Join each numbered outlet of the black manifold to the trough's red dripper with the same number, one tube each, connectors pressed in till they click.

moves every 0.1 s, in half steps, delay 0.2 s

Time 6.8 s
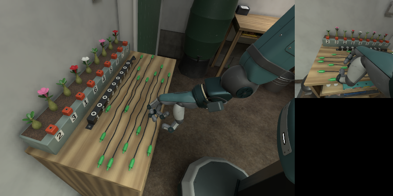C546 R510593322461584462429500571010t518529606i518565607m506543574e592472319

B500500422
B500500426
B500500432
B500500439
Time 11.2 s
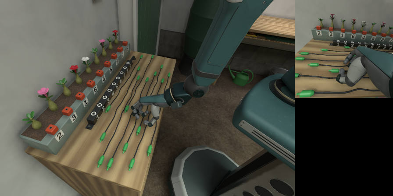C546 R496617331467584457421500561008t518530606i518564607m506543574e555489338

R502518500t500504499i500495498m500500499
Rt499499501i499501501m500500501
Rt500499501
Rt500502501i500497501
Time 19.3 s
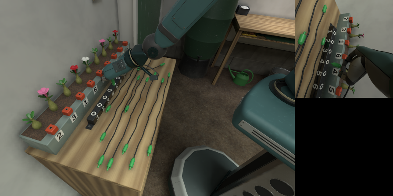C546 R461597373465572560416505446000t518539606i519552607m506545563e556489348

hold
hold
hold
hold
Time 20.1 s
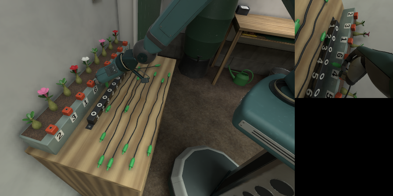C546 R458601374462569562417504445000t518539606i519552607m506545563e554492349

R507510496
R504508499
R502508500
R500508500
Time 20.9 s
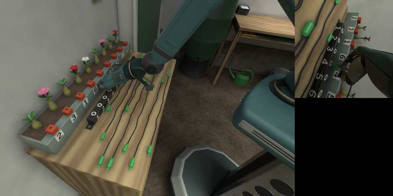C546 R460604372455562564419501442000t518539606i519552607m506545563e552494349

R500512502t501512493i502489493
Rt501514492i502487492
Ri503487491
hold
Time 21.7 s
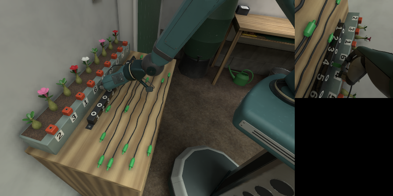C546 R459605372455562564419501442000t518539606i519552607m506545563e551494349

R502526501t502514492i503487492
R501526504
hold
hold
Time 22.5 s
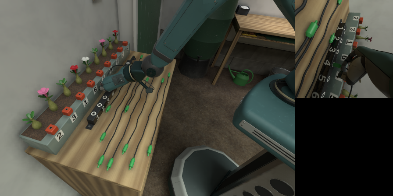C546 R459606372455562564419501442000t518538606i520552607m506544564e551495349

Rt499492501i498511501m500500503
R502498500i499506501m500500502
R511488487500498500500t500498500i500502500m500500502
R524478472501494498500i500499500
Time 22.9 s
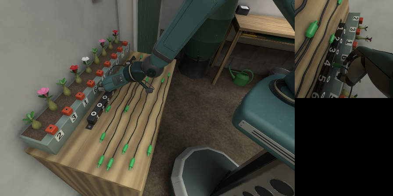C546 R459606372455562564419501442007t517531606i518563608m506544571e551495349

R548472460506488490500t500501500m500500502
R568472459511484479500
R578482475518478463500
R581494501523476451500
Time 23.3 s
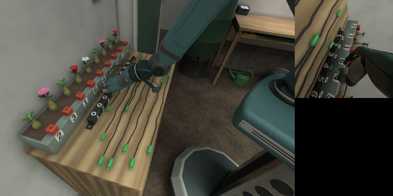C546 R469601365455563563423509436006t517531606i518562608m507543574e558487345

R566502535524476445500
R553504565521478441500
R543504582516476438500
R542504589511474437500
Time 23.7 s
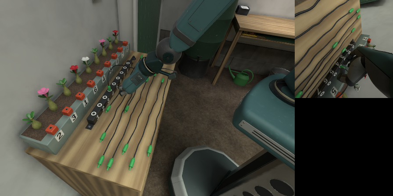C546 R483601370467566568445545429006t517532606i518562608m507543574e565481346

R543504592506472439500
R544506594498472441500
R545508598490472443500
R545508598484470444500
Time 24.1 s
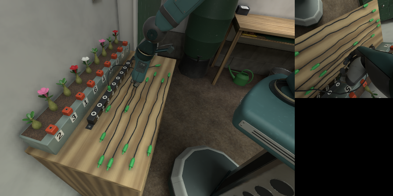C546 R492602388484573566484564425006t517532606i518562608m507543574e563484354

R545510598477470446500
R545512598469470450500
R544514596462472454500
R541516593457474459500
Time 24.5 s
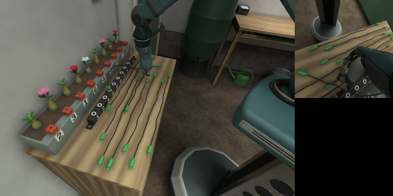C546 R502605407501585552525550417006t517532606i518562608m507543574e556497368

R540516587455476466500
R536516582452480473500
R527532561462486480500
R517554535476492487500
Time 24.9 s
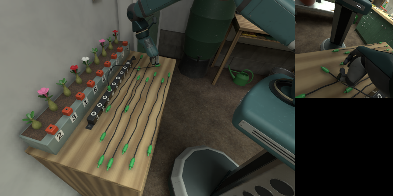C546 R512608425517596524549513414006t517532606i518562608m507543574e551522386

R507546513488496495500
R500522502
R498504499500500500500
hold
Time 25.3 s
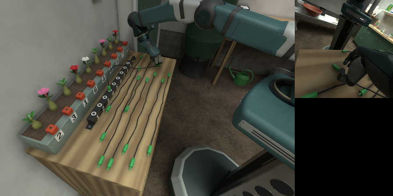C546 R514616430522597513552500415006t517532606i518562608m507543574e550540391

hold
R498514500
R496530501
R496534501
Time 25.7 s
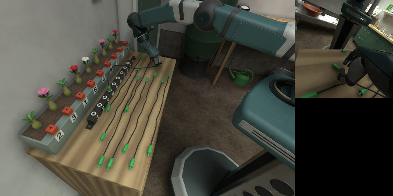C546 R514617430522597513552500415006t517532606i518562608m507543574e550541391

R498528500
R500514500
R500506500
hold
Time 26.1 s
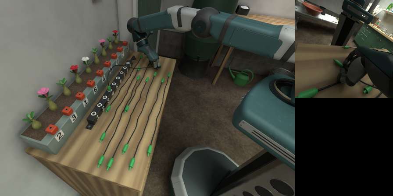C546 R513622430522597513552500415006t517532606i518562608m507543574e550547391

Rt500504500i500495500
hold
Ri500495500
Rt500502500i500495500
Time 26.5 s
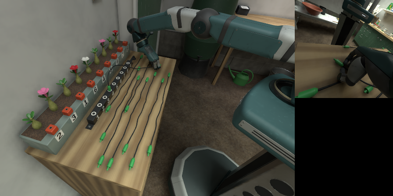C546 R513622430522597514552500415002t517534607i518559608m507543574e550547391

Rt500502500i500495500
Rt500502500i501495500
Rt500498500i500499500
Rt501503498i501495497m500500499
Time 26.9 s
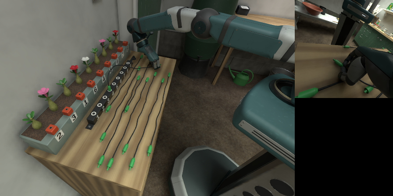C546 R513622430522597514552500415000t517536607i519554609m507543574e550547391

Rt501507496i501492495m500500497
Rt501508496i502492495
Rt500506497i501494497m500500497
Rm500500497
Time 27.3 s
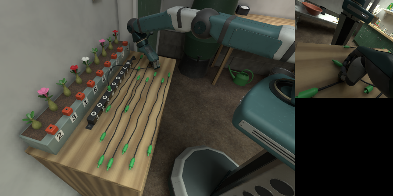C546 R513622430522597514552500415000t518537606i519552607m507543572e550547391

Rm500500497
Rt501506497i501494497m500500497
Rm500500497
R500494500m500500497
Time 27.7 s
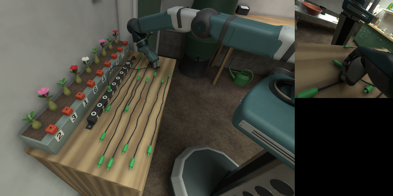C546 R513622430522597514552500415000t518537606i519552608m507543568e550547391

R500472500m500500497
R497450497502500501500m500500497
R492438483512502507500m500501498
R486440466524504515500m500501498
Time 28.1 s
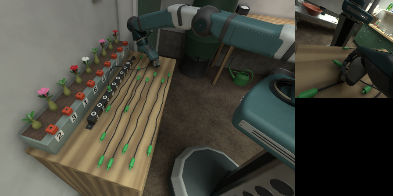C546 R513617430521597514552501415000t518537606i519552608m507544565e550542391

R480440451532506523500t501507497i502493496
R472438437541510533500t501509496i502492495m500501499
R468436428543514543500t501511495i501490494
R469438423542516547500t501512494i500489493
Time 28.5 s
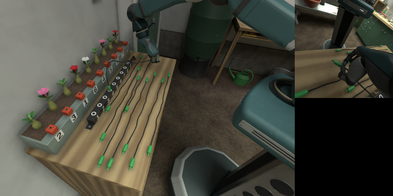C546 R508605421507593535546528416000t518537606i522552608m507545563e553509380

R469442423538516553500t501513493i502487492
R465450426532516556500t502514492i503487491
R465456426527516559500i503487491
R463466425521516561500t502513492i503488491
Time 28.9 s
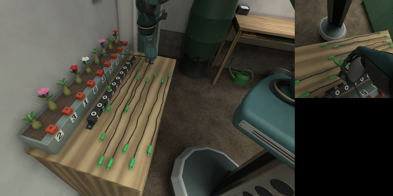C546 R499592406480577560518563425000t518540605i519550607m507545562e567484361

R460472421516516564500
R458478422510514566500
R458480422504512567500
R457484424498510568500
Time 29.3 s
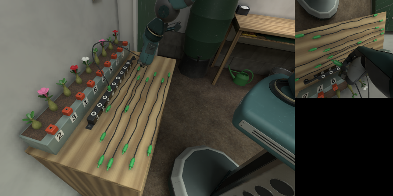C546 R491585391457555572478571433000t518540606i519550607m507545562e577474350

R449486436494508567500
R427492462491510566500
R403500491489510563500
R386506513488510559500
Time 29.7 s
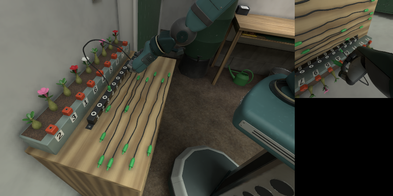C546 R480580379442533575443549434000t518540606i519550607m507545562e575475346

R384508524489510554500
R396516528490506544500
R413522523495504528500
R432528519497502515500
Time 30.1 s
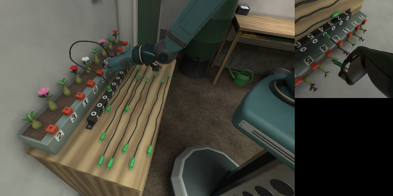C546 R457581384438517577425518436000t518540606i519550607m507545562e557489351

R454528513
R477520506
Rt501511494i502490493
Rt500507497i501493496
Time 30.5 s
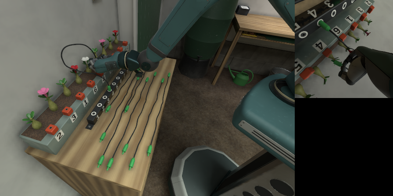C546 R447585386438514577424512436000t518540606i519550607m507545562e549498353

Rt500506497i501494497
hold
hold
hold
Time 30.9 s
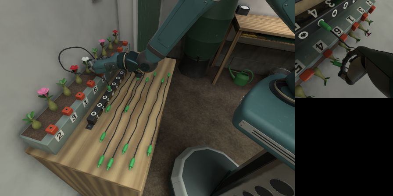C546 R447585386438514577424512436000t519539606i521550608m507545562e549498353

hold
hold
hold
hold
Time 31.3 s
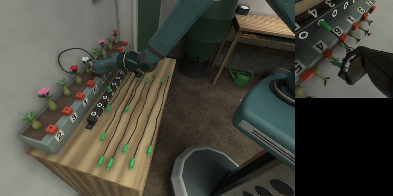C546 R447585386438514577424512436000t519539606i521550608m507545562e549498353

R500498500492502510500
R500496500484504520500
R502498500481504523500
R502500500481502523500
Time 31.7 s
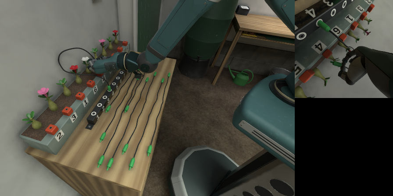C546 R447585386438514577423504437000t519539606i521550608m507545562e548499353

R504500499481502525500
R504502501481502525500
R507506502483502525500
R507504504483500523500
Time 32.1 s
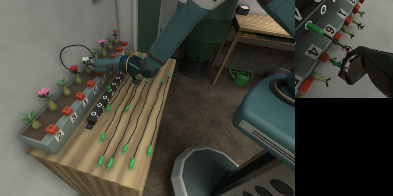C546 R447585386437514576423481439000t519539606i521550608m507545562e546503354

R505506503489500515500
R500506502
R500508500
R500506500
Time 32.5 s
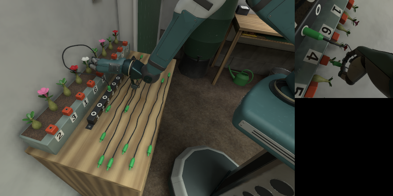C546 R448586387436513575425468442000t519539606i521550608m507545562e544506355

R500508500
R500510500
R500510500
R500512500t500508496i500492495
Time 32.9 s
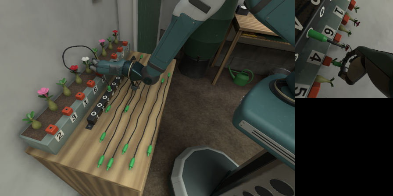C546 R448588387436513575425468441000t519539606i521550608m507545562e543508355

R500512500t500509495i500491493
Rt501511494i501489492
Rt502512493i503488491
Rt502513493i503487491
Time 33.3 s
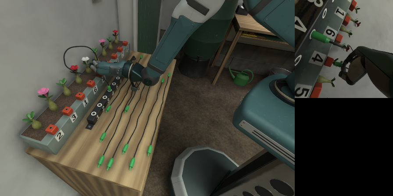C546 R448589387435513575425468441000t517540606i519550608m507545562e543509355

R500508502t502513492i503487490
R500514502
R500520500i503486490
R500524500
